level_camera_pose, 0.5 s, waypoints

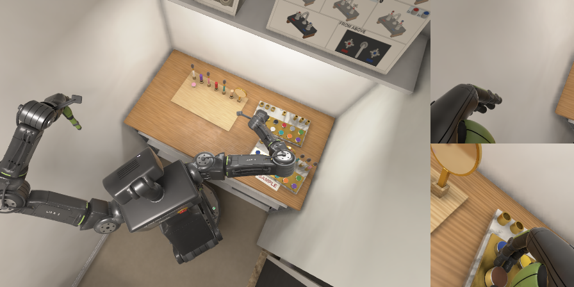R 239 1257 565, 1 100 0, 50 0 86, 23, tips 15 28 124, 23 66 125, 6 67 125, -10 43 56, -22 42 51. L -522 769 377, 0 100 0, 47 0 -88, 96, tips 15 12 123, 21 -106 124, 4 -106 125, -13 -107 122, -28 -104 102. Base. Camera 1304, 0 95 32, 100 0 0
R560814391501600500550500586023t500500500i500500500m500500500r500500500l500500500 L369692344500600500547500412096t500500500i500500500m500500500r500500500l500500500 B500500500

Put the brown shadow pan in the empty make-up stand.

R560815391501600500550500586008t500507498i500496499m500496499r500499501l501499501 L370692344500600500548500412096
